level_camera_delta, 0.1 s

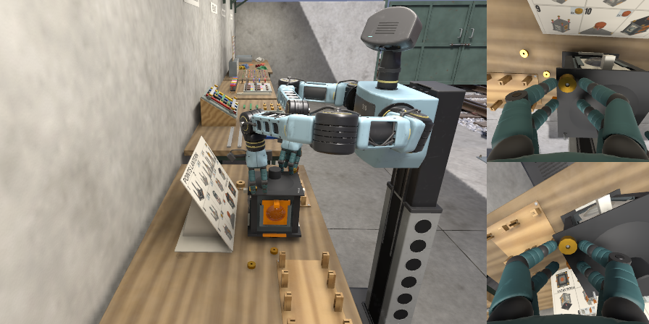R 165 479 1077, -7 100 3, -43 0 -90, 29, tips 18 -23 131, 19 23 131, -19 22 131, -19 -22 131. L 48 478 925, 8 100 0, -1 0 100, 29, tips 19 23 131, 19 -23 131, -19 -22 131, -19 22 131. Base. Camera 676, 0 39 92, 100 0 0

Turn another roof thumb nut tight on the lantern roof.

R498500496500474501499t500500500i500500500m500500500r500500500 L500501504500474500499t500500500i500500500m500500500r500500500 B500500500
